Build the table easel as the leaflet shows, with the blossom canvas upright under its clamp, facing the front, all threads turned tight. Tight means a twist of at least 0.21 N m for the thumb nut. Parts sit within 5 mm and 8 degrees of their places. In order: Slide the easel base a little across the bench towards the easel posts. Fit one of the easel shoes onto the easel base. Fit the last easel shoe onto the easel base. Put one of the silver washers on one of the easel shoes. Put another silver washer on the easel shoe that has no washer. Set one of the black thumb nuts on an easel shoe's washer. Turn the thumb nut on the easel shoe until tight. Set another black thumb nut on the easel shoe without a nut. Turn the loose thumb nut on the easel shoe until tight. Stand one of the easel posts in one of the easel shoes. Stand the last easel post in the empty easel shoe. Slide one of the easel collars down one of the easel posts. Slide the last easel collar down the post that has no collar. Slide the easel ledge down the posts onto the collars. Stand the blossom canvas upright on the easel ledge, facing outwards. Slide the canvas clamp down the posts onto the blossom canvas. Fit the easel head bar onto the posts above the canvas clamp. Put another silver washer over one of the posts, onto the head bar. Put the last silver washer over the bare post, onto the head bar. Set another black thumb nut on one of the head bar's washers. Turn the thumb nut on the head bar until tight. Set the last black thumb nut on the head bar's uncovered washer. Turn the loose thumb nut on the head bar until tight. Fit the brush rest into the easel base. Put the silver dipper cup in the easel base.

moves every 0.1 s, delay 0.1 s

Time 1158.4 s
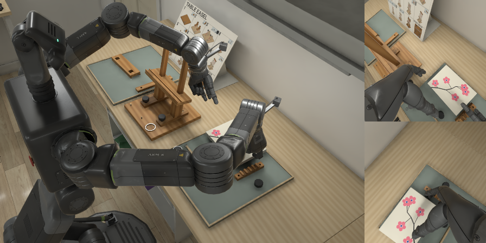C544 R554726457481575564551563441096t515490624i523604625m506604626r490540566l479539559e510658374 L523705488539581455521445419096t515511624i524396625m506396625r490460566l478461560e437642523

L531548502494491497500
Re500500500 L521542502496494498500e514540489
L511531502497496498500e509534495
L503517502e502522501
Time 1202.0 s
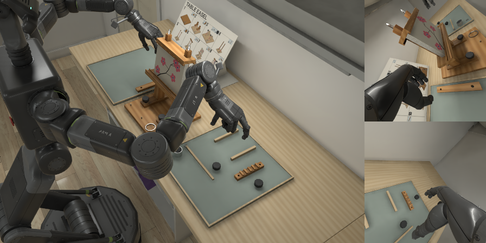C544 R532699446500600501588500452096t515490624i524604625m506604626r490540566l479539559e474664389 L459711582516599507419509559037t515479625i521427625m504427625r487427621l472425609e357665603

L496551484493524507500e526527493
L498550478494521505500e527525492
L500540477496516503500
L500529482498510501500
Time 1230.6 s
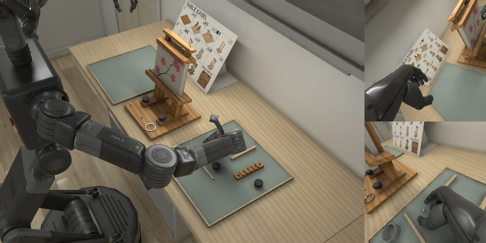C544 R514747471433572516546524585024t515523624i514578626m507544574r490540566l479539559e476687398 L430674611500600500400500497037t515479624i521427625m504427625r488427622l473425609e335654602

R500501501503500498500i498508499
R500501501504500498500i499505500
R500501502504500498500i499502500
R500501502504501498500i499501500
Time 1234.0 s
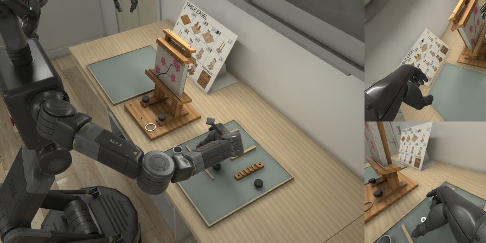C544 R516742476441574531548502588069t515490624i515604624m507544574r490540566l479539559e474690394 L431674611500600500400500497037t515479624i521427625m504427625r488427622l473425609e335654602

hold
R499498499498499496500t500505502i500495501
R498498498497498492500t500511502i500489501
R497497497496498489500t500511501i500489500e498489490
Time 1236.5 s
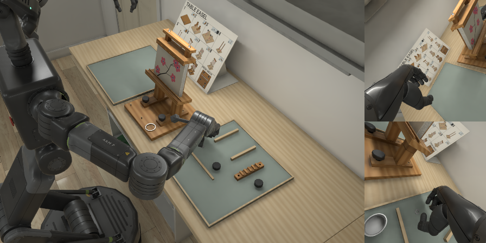C544 R514743473500600500534500594015t517526606i517568608m507544574r490540566l479539559e470679383 L431674611500600500400500497037t515479624i521427625m504427625r488427622l473425609e335654602

R499514499e501502502
R499522499e502504504
R499523499500500499500
R499519499
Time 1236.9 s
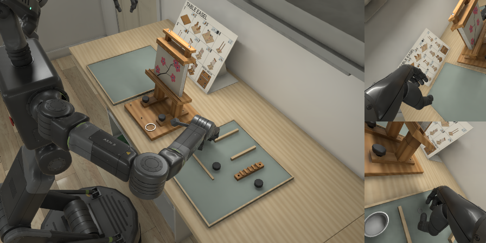C544 R514748473500600500534500594015t517526606i517568608m507544575r490540566l479539560e471680384 L430674611500600500400500497037t515479624i521427625m504427625r488427622l473425609e335654602

R499514499
R500508499
hold
hold
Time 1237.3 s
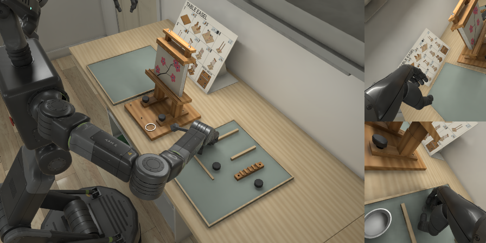C544 R514753473500600500533500594015t517526606i518568607m507544575r490540566l479539560e471682385 L430674611500600500400500497037t515479624i521427625m504427625r488427622l473425609e335654602

Rt500503500i500498500
Rt500505500i500496500
hold
Ri500496501
R499500500i500496501
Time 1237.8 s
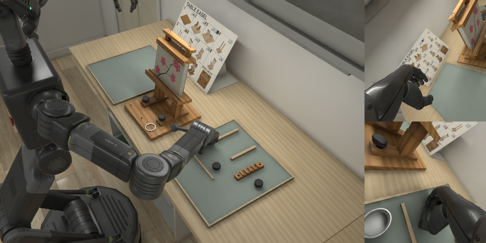C544 R514754473500600500534500594010t517530606i518565607m507544575r490540566l479539560e471682385 L430674611500600500400500497037t515479624i521427625m504427625r488427622l473425609e335654602

Rt500502500i500496500
Rt500502500i500495500
Rt500503500i500495500
Ri500495500
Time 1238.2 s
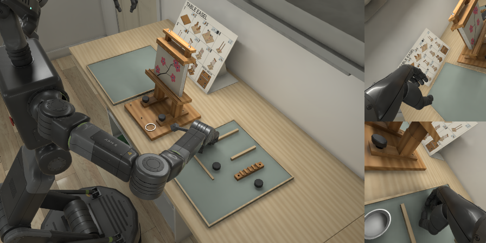C544 R514753473501600500534500594005t517532606i518561608m507544575r490540566l479539560e471682385 L431674611500600500400500497037t515479624i521427625m504427625r488427622l473425609e335654602

Rt501503500i501495500
Rt500499499i500499499
Rt501501498i501497498m500500498r500500498l500500498
Rt501502498i501496498m500500497r500500497l500500497
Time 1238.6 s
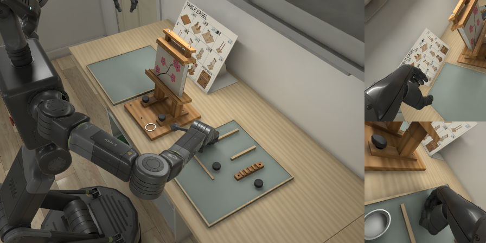C544 R514753473501600500534500594003t517534607i518559608m507544575r490540566l479539560e471682385 L430674611500600500400500497037t515479624i521427625m504427625r488427622l473425609e335654602

Rt500503499m500500497
Rm500500497r500500497l501500497
Rt500504499m500500497r500500497
Rt500504498m500500497r500500497l500500498
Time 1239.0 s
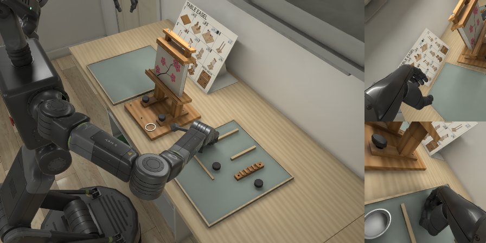C544 R514753473500600500534500594003t518533606i519559608m507544571r490540563l479539557e471682385 L431674611500600500400500497037t515479624i521427625m504427625r488427622l473425609e335654602

Rm500500497r500500497l500500498
R499498499
R499493499m500500497r500501498l500501498
R499489499
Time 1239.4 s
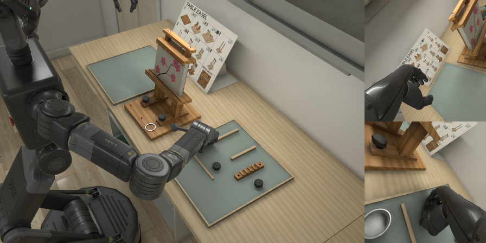C544 R514753473500600500534500594003t517534606i519559608m507544567r490540560l479539554e471682385 L431674611500600500400500497037t515479624i521427625m504427625r488427622l473425609e335654602

R500485500
R497484502m500501499r499501499l500501499
R491480505
R484472509501499501500
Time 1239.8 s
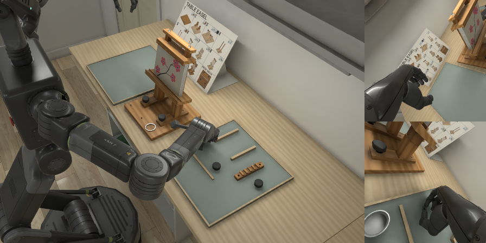C544 R514749473500600500534500594003t517534606i519559608m507544565r490541558l479540552e471681384 L431674611500600500400500497037t515479624i521427625m504427625r488427622l473425609e335654602

R477461512502498502500
R472453513504499503500
R470448513505500505500
R471447512506501506500
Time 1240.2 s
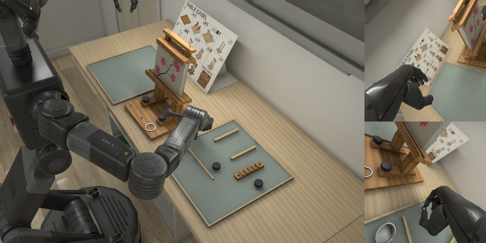C544 R507736477498600503532498595003t517534606i519559608m507545565r490542558l478541552e470677382 L431674611500600500400500497037t515479624i521427625m504427625r488427622l473425609e335654602

R472446514506502508500e499487497
R473446515506505508500e501486501
R474446517505507509500e504484506
R475448520503508509500
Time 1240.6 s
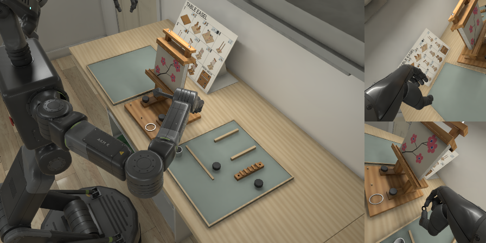C544 R496716483490599511536493593003t517534606i519559608m507545565r490542558l478541552e469672381 L430674611500600500400500498037t515479624i521427625m504427625r488427622l473425609e335654602

R476447523500510509500
R478448527497513508500
R479449530495516507500
R482451535492518505500e519467550
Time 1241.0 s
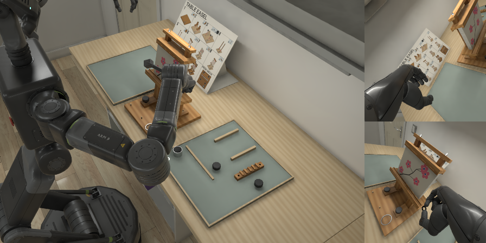C544 R487696491481597514548497588003t517534606i519559608m507545565r490542558l478541552e473666387 L430674611500600500400500497037t515479624i521427625m504427625r488427622l473425609e335654602

R484454540490520504500e516458560
R487457545487521502500
R489461548486521500500
R492466552486521499500
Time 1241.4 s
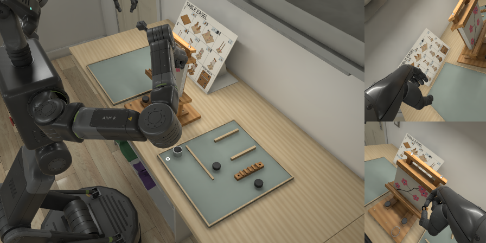C544 R481679506478597507568510572003t517534606i519559608m507545565r490542558l478541552e480652408 L431674611500600500400500497037t515479624i521427625m504427625r488427622l473425609e335654602

R496471555487520498500
R499476558488519497500
R502482558489516496500
R504488557491514497500e465482578
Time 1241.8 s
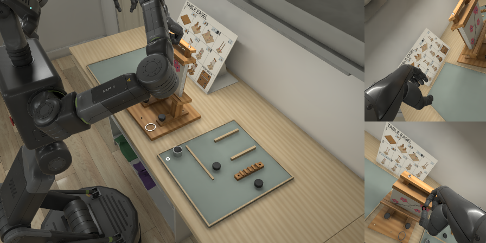C544 R479668527479598495585520549003t517534606i519559608m507545565r490542558l478541552e476637440 L430674611500600500400500497037t515479624i521427625m504427625r488427622l473425609e335654602

R506495553493511498500
R507500544496508498500
R506504531498505499500
R505504518
